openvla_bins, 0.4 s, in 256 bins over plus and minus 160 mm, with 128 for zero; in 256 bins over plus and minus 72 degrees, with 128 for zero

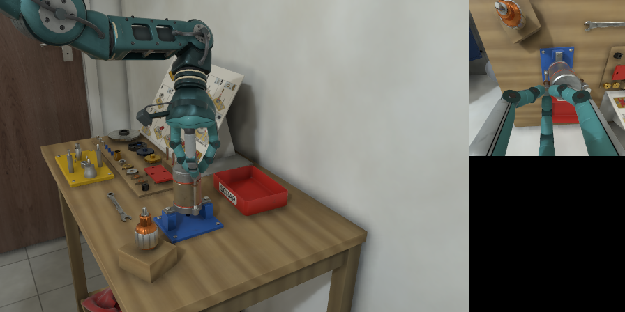R -78 21 824, 2 91 42, 2 -42 91, 8, tips 0 -13 153, 11 6 153, -11 6 153. Base. Camera 494, 2 -92 -39

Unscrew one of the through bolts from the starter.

128 128 128 126 63 98 0 128 135 124 119 123 122 136 123 122 128 128 128
